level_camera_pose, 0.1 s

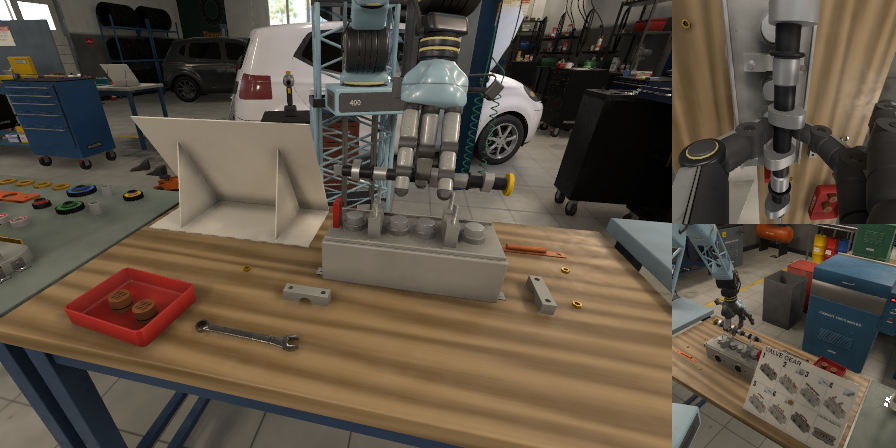R 148 187 538, -5 99 -14, -22 -15 -96, 14, tips 0 -21 175, 30 102 174, 0 16 177, -30 94 177. Base. Camera 394, 0 47 88, 100 0 0
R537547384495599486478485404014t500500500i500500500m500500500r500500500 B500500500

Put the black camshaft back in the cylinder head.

R537552385495599486478485404001t500519491i500506496m500470484
